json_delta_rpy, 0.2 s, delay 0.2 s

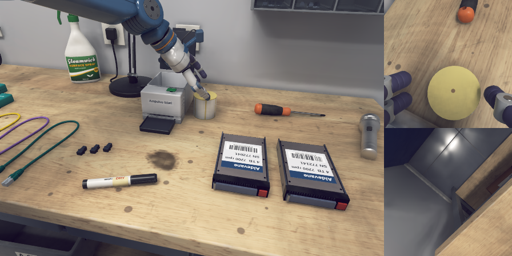R 666 -225 216, 0 0 -100, 0 100 0, 126, tips 0 -75 146, 12 74 147, -12 74 147. L 806 384 91, 64 -10 -77, -40 -89 -21, 72, tips 0 45 145, 12 -44 147, -12 -44 147. Camera 439 -121 338, 47 71 -52, 84 -55 2

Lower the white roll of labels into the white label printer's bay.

{"left": {"position": {"x": 6.1, "y": -1.2, "z": -10.6}, "rotation": {"roll": -0.2, "pitch": 0.4, "yaw": -0.8}, "grip": 0.58}}
